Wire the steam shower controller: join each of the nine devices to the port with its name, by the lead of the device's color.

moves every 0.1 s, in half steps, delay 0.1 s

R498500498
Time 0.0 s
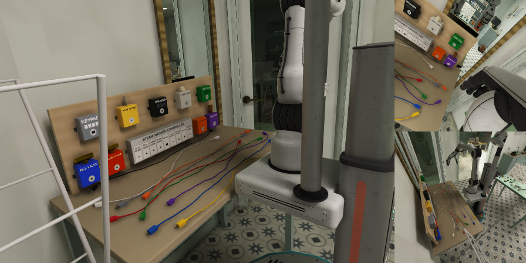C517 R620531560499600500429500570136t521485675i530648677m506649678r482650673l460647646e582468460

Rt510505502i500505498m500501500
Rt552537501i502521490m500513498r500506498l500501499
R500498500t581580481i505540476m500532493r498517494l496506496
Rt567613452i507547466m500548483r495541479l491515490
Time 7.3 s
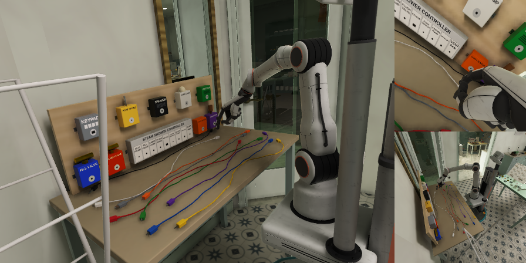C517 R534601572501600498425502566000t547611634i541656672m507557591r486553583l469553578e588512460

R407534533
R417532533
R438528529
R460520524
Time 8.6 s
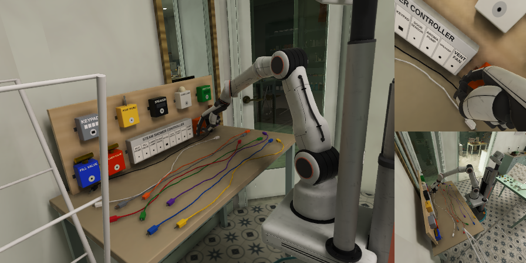C517 R511610582500600499425500566000t547611634i541656672m507557591r486553583l469553578e579517474

hold
hold
R493506506
R484514511
R484524511
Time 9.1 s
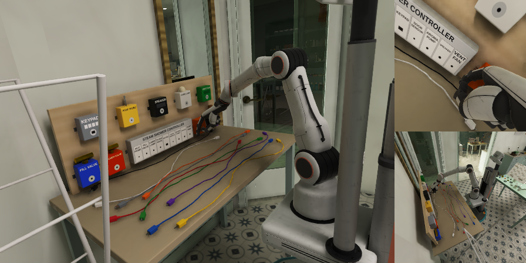C517 R510611583500600499425500566000t547611634i541656672m507557591r486553583l469553578e578518476

R489526506
R495524503
R502518498
R512508489
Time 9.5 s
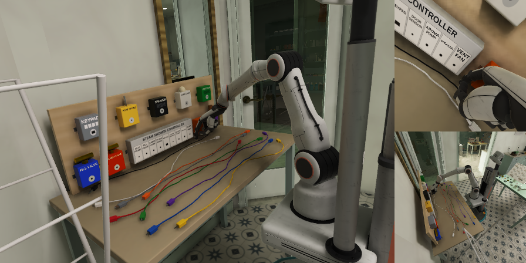C517 R508617584500600499425501566000t547611634i541656672m507557591r486553583l469553578e577519478

R521500482
R531498473
R538498468
R542498465
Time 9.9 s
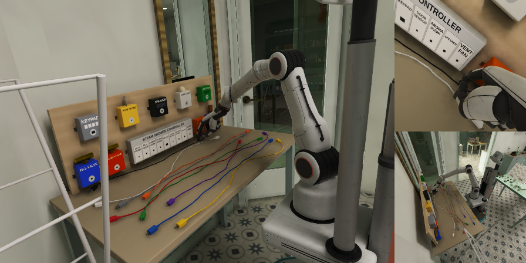C517 R513617580500600500425500566000t547611634i541656672m507557591r486553583l469553578e580516473

R543498463
R543498463
R543498461
R545500462
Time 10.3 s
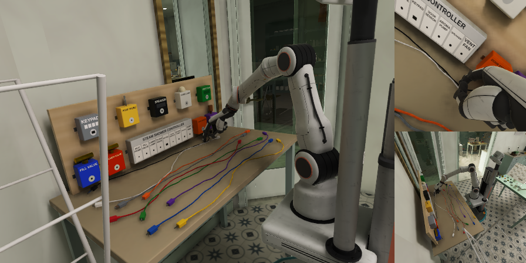C517 R522617572499600500425499566000t547611634i541656672m507557591r486553583l469553578e585513464

R543500463
R542498463
R540498465
R533500473
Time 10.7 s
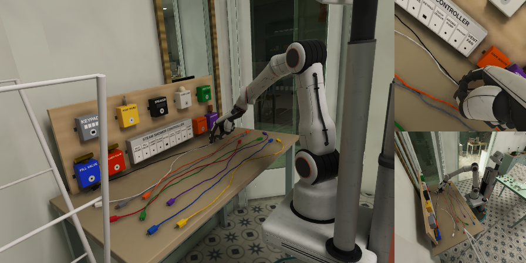C517 R531617564499600500425499566000t547611634i541656672m507557591r486553583l469553578e589511456

R525500481
R514500489
R505500495
hold
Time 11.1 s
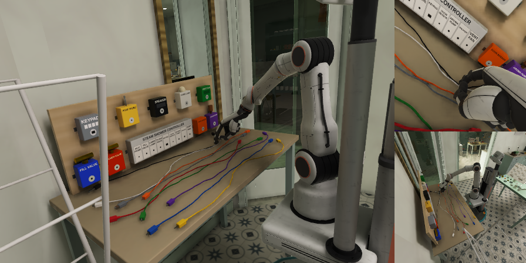C517 R535617561499600500425500566000t547611634i541657672m507557591r486553583l469553578e590511453

hold
hold
Ri500499501
hold
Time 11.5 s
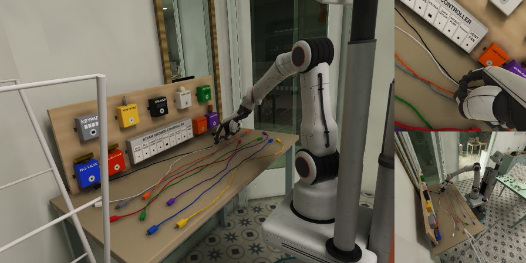C517 R535617561500600500425500566000t547611634i541657672m507557591r486553583l469553578e590511453

hold
R500502498i500499500
R507502493
R519502482
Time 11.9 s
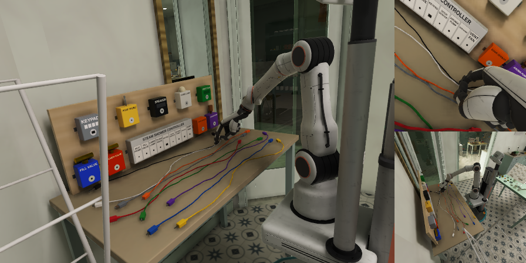C517 R535617560499600500425500566000t547611634i541657672m507557591r486553583l469553578e590510452

R528500476
R532500475i500497501
R523492481i500497501
R508476490
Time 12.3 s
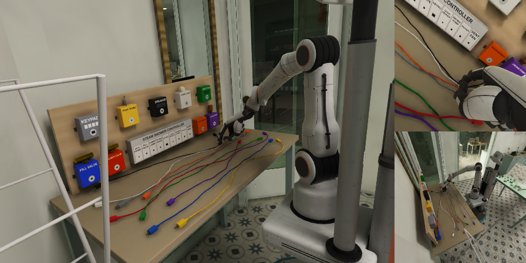C517 R541617556499600500425499566000t547611634i541656672m507557591r486553583l469553578e592510447

R493464493
R483458487i500501500
R482468483
hold
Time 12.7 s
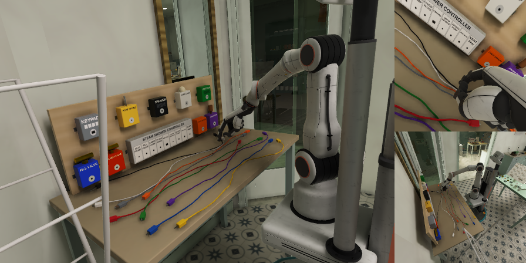C517 R538610553500600500425500566000t547611634i541656673m507557591r486553583l469553578e593510442

hold
hold
hold
R485490485
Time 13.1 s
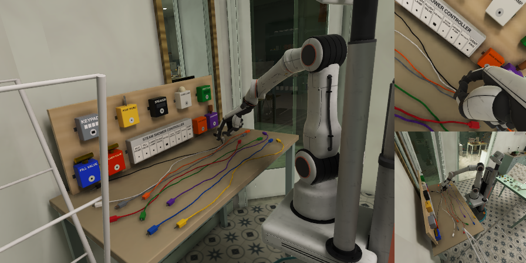C517 R538609553500600499425500566000t547611634i541656673m507557591r486553583l469553578e593510442

R467482468
R447478448
R434480434
R426484427
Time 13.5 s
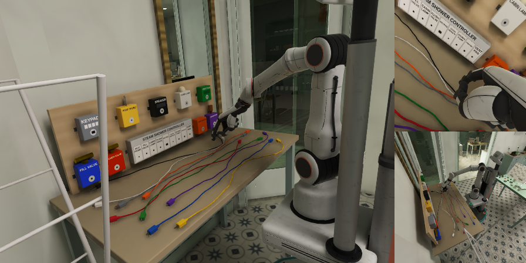C517 R527606543500600500425500566000t547611634i541656673m507557591r486553583l469553578e596510436

R421488424
R419492424
R420494426
R418498427
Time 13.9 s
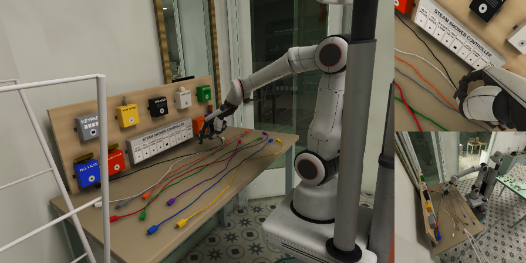C517 R510604527501600500425501566000t547611634i541656673m507557591r486553583l469553578e601511433

R418498427498498502500
R416498429
R414500430
R415502433
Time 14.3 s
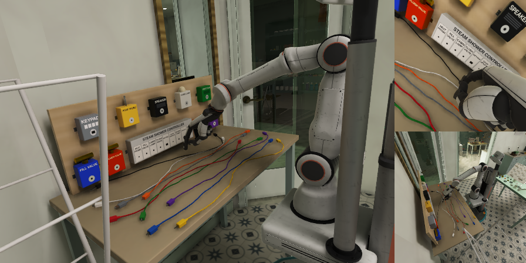C517 R492604512501600500424501566000t547611634i541656673m507557591r486553583l469553578e601510437

R413504434
R412506436
R410506441
R407508445
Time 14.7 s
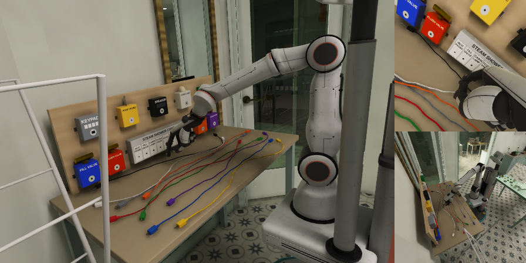C517 R472605498501600500425501566000t547611634i541656673m507557591r486553583l469553578e591510443

R405510452
R403512463
R400512477
R402514499
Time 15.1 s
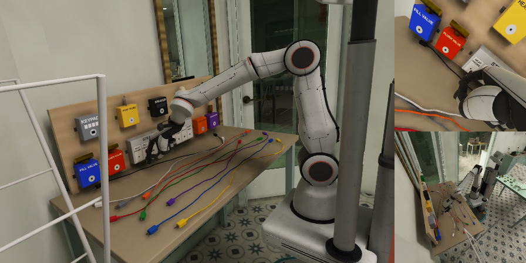C517 R451607490501600500425501566000t547611634i541656673m507557591r486553583l469553578e574512447

R412514520
R435512530
R457508531
R482502522
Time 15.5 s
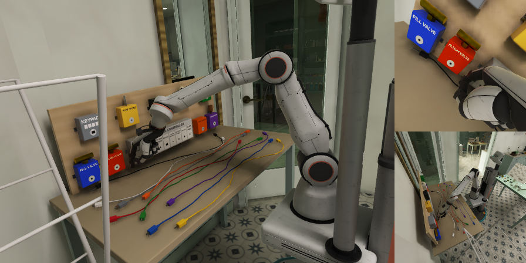C517 R435610494502600499424502566000t547611634i541656673m507557591r486553583l469553578e559517451

hold
hold
R503498504
R501500504
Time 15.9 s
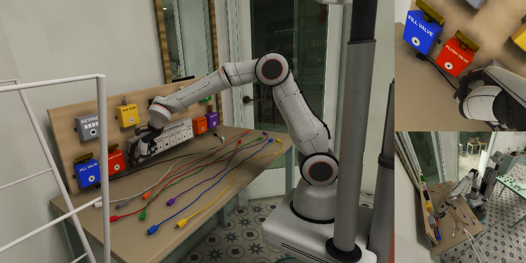C517 R434610496500600500424501566000t547611634i541656673m507557591r486553583l469553578e559517452

R496506509
R491514514
R491522514
R496526509500500502500
